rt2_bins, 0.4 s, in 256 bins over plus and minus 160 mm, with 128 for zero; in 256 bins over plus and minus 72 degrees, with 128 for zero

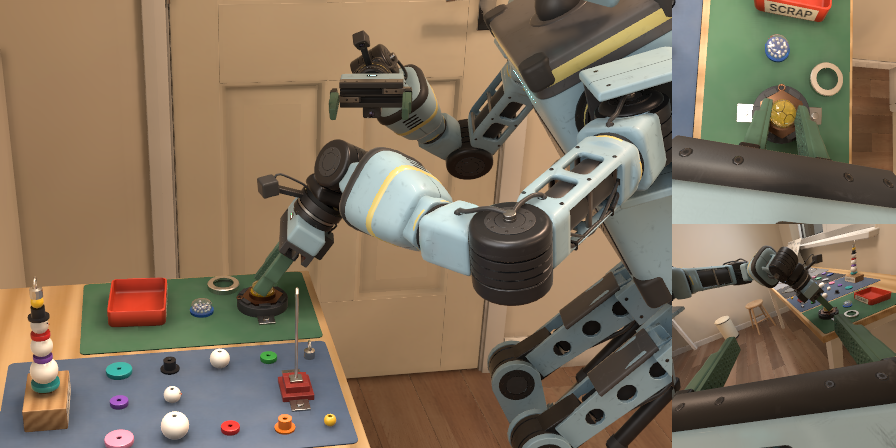R 416 -90 184, 12 99 -7, 99 -12 -6, 110. L 587 248 41, 56 0 -83, -1 -100 -1, 27. Camera 562 1608 758, -5 -91 -42, -100 4 3

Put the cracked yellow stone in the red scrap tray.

0 128 128 128 128 128 128 0 155 130 155 128 128 129 253
